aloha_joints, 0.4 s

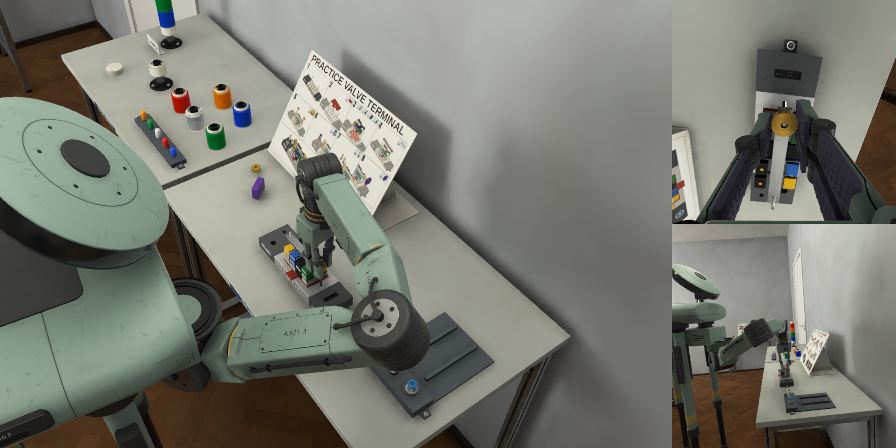R joints 45 113 -75 128 -63 87 161, 545 145 103, 0 0 -100, -97 -24 0, 23. Torso joints 585. Base. Camera 152 -645 1115, 33 62 -71, 88 -47 1
[0.794, 1.971, -1.311, 2.229, -1.099, 1.521, 2.808, 0.19, 0.585, 0.000, 0.000, 0.000]

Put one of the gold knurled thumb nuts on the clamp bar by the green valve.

[0.773, 1.900, -1.285, 2.231, -1.138, 1.585, 2.414, 0.32, 0.585, 0.000, 0.000, 0.000]
